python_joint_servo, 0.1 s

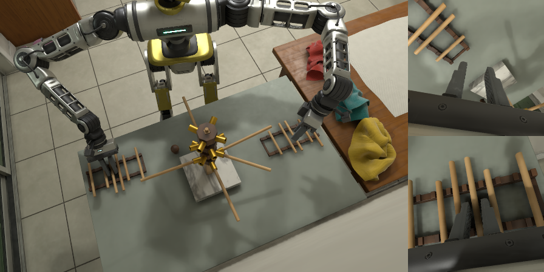R joints 43 77 -72 116 -143 38 48, 454 -317 18, 63 14 -77, 22 -98 1, 18. L joints 90 75 -86 94 106 -77 -110, 464 363 173, 20 -35 -92, 76 -53 36, 30. Torso joints 340. Base. Camera 810 37 1005, -42 2 -91, 12 99 -4
right.servo_j([0.746, 1.349, -1.253, 2.031, -2.492, 0.659, 0.834])
right.gripper.move(0.018)
left.servo_j([1.575, 1.317, -1.506, 1.633, 1.857, -1.338, -1.918])
left.gripper.move(0.030)
torso.move(0.340)
base.move(0.000, 0.000, 0.000)

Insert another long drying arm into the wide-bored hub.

right.servo_j([0.745, 1.349, -1.252, 2.031, -2.492, 0.659, 0.834])
right.gripper.move(0.000)
